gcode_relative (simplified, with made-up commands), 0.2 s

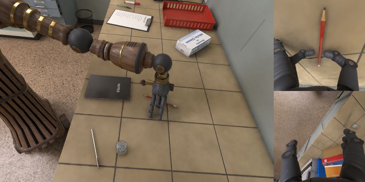R 662 22 373, 0 0 -100, 0 100 0, 126, tips 0 -75 145, 23 74 147, 0 74 147, -23 74 147. L 668 664 2, 21 5 -98, -50 86 -6, 21, tips 0 20 128, 23 -101 131, 0 -19 130, -23 -102 129. Camera 879 290 636, -42 40 -81, 61 79 8

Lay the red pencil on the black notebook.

T2 G91 G1 X0.0 Y0.0 Z0.0 A0.0 B0.0 C0.0 S20.8
T2 M100 (thumb) 0.0 -1.7 0.1
T2 M100 (middle) 0.0 1.1 0.1
